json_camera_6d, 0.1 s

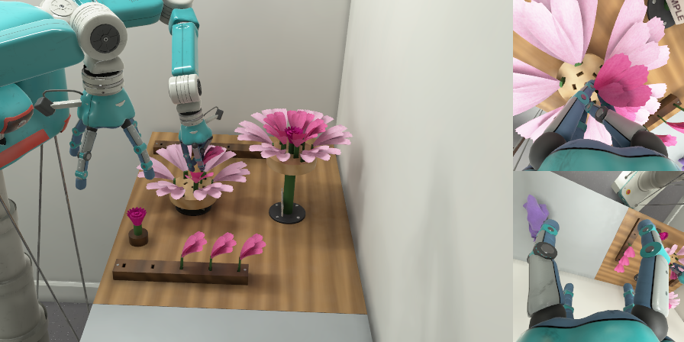R -233 -16 971, -4 85 52, 43 -45 78, 126, tips 0 -73 123, 72 0 123, 0 72 123, -72 0 123. L -143 -19 1587, 14 84 52, 99 -12 -8, 0, tips 0 -22 112, 12 0 129, 0 -27 132, -7 0 126. Base. Camera 946, 4 -85 -52
{"right": {"position": [-0.233, -0.016, 0.971], "rotation": [-0.902, -0.256, 0.348, 0.430, -0.454, 0.780], "gripper": 0.126, "thumb": [0.000, -0.073, 0.123], "index": [0.072, 0.000, 0.123], "middle": [0.000, 0.072, 0.123], "ring": [-0.072, 0.000, 0.123]}, "left": {"position": [-0.143, -0.019, 1.587], "rotation": [0.008, -0.522, 0.853, 0.990, -0.118, -0.081], "gripper": 0.000, "thumb": [0.000, -0.022, 0.112], "index": [0.012, 0.000, 0.129], "middle": [0.000, -0.027, 0.132], "ring": [-0.007, 0.000, 0.126]}, "base": [0.000, 0.000, 0.000]}

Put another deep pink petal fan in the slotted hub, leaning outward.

{"right": {"position": [-0.233, -0.016, 0.971], "rotation": [-0.902, -0.255, 0.349, 0.430, -0.454, 0.780], "gripper": 0.126, "thumb": [0.000, -0.073, 0.123], "index": [0.072, 0.000, 0.123], "middle": [0.000, 0.072, 0.123], "ring": [-0.072, 0.000, 0.123]}, "left": {"position": [-0.144, -0.020, 1.587], "rotation": [-0.049, -0.527, 0.849, 0.988, -0.148, -0.035], "gripper": 0.000, "thumb": [0.000, -0.024, 0.110], "index": [0.004, 0.000, 0.126], "middle": [0.000, -0.018, 0.131], "ring": [0.003, 0.000, 0.122]}, "base": [0.000, 0.000, 0.000]}
